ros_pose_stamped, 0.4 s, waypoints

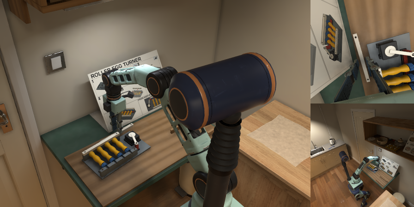R 630 16 52, 0 -1 -100, -99 -12 0, 27. Camera -390 561 1030, 64 -49 -59, -60 -80 1
pose: {position: {x: 0.6303, y: 0.0165, z: 0.0516}, orientation: {x: 0.747, y: -0.665, z: 0.002, w: 0.003}}
gripper: {position: 0.0269}

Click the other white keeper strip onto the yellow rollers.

pose: {position: {x: 0.6302, y: 0.0165, z: 0.0367}, orientation: {x: 0.747, y: -0.665, z: 0.005, w: -0.001}}
gripper: {position: 0.0077}
